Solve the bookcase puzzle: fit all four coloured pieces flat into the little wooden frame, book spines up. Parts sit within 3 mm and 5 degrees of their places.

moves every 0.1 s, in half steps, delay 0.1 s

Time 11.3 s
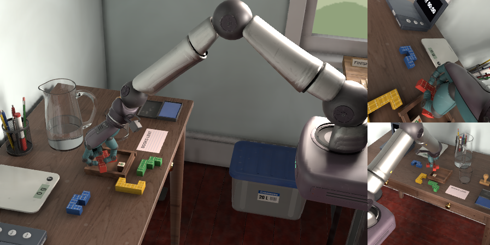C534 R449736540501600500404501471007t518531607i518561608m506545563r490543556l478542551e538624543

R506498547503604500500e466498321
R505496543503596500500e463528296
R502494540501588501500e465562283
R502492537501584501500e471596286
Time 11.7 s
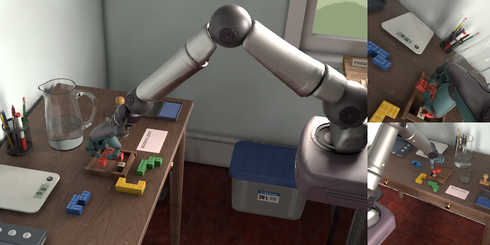C534 R451737548501600499404502527007t518531607i518561608m506545563r490543556l478542551e534621520

R501490535503582503500
R500488534504584501500
R500490534504588501500
R501492538503594500500
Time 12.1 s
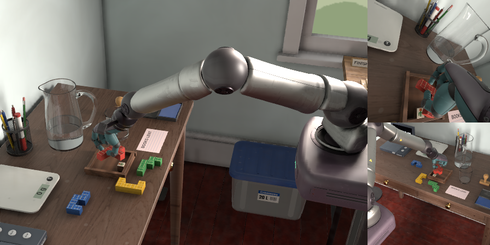C534 R451737554500600499426501567007t518531607i518561608m506545563r490543556l478542551e530636490

R504496541503600500500
R505498545501604499500
R506500544501602499500
R508504543501592499500
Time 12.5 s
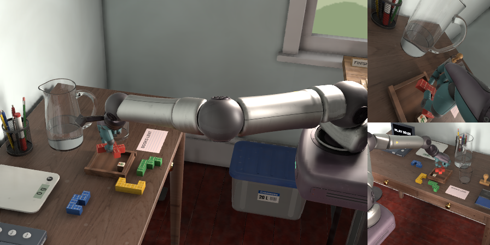C534 R451736560500600499468501595007t518531607i518561608m506545563r490543556l478542551e528659481

R509510535503578500500
R508516526503556500500e482548562
R505520517500538500500
R504516510
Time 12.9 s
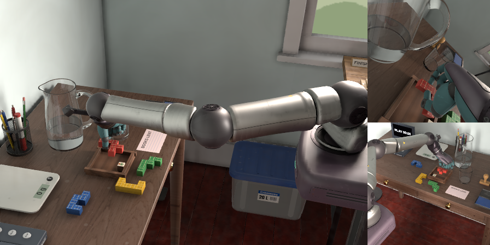C534 R452738566500600501516499599007t518531607i518561608m506545563r490543556l478542551e524670492

hold
hold
hold
hold
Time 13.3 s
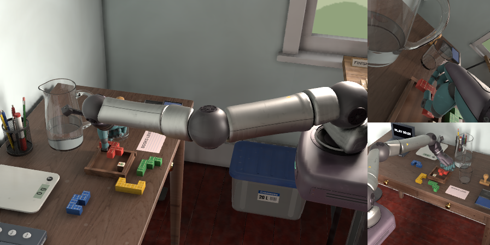C534 R452740567500600500522500598007t518531607i518561608m506545563r490543556l478542551e524671494

R500500500500498500500
R500502500500496497500
R497504500500494494500
R500506500
R501506501
R501508501
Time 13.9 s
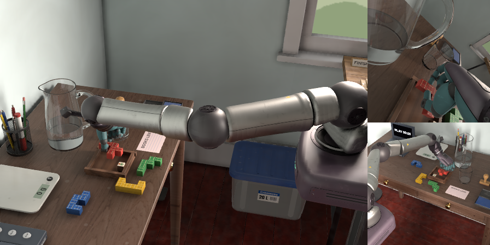C534 R451740567503600500519499598007t518531607i518561608m506545563r490543556l478542551e523672495

R503508500
R504508499t500506497i502492495
hold
R504502499
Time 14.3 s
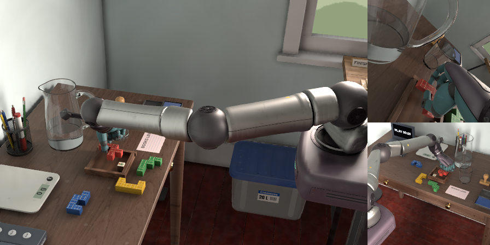C534 R451742567503600500519499598007t518531607i518561608m506545563r490543556l478542551e523673496

R504504499
R503506500
R501510501
R500510506
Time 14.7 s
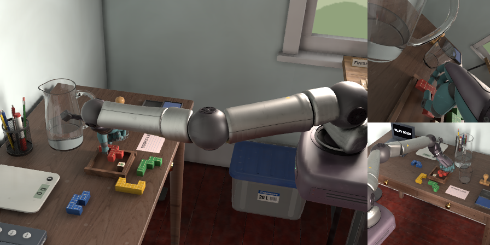C534 R452743566503600500519499598007t518531607i519561608m506545563r490543556l478542551e523673495

R498512507
R500512506
R500510503
R501506501
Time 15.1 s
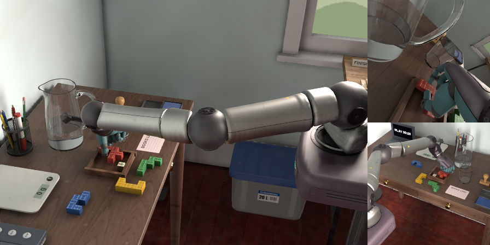C534 R451745567503600500519499598007t518531607i519561608m506545563r490543556l478542551e523674497

hold
hold
hold
Rt500504498i501494497
Rt500501499i500498499
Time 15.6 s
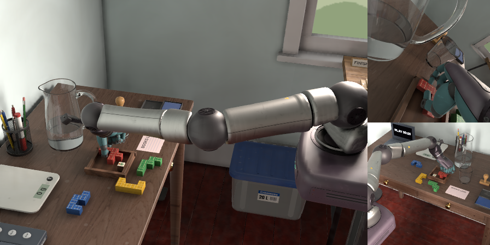C534 R451746567503600500519499598007t518531607i519561608m506545563r490543556l478542551e523675497

R503496500t500499500i500501500
R501492501t500496500i500503500
R503478500t500494500i500506500m500500501
R503464500500498500500t499494501i499507500m500499505r500499502l500499501
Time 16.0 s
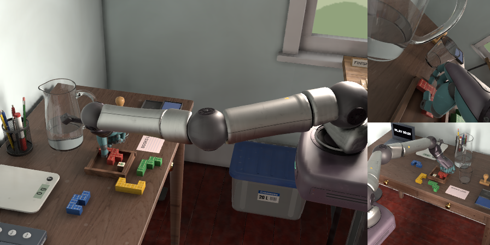C534 R451745567503600500519499598011t518528607i518564608m506545563r490543556l478542551e523675497

R506458492499482501500t499498500i499504500m500499506r500498506l501498505
R510462482499460501500m500500506r500498504l500498504
R516474471499434501500m500500506r500498506l501498504e525454406
R522484462500416500500m500499505r500499505l501499505
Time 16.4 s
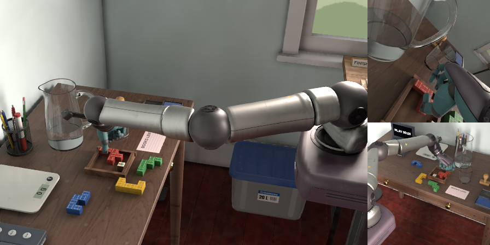C534 R452739565502600499503500600017t517525607i517569608m506544571r490541561l478539555e525668489

R526492458501404501500
R528496457501400501500r500500502
R526498458501404501500m500500501r500500501
R525500462501408501500
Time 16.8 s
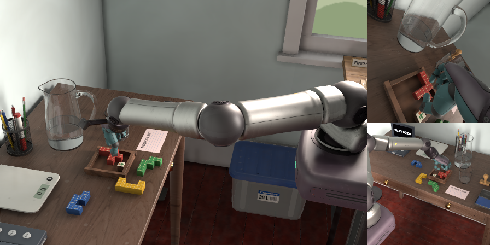C534 R455739558502600500453501588016t517525607i517569608m506543574r490540565l479539559e530653479

R523500464501416501500
R522500468501422501500
R519496468501428501500
R515496469501432501500
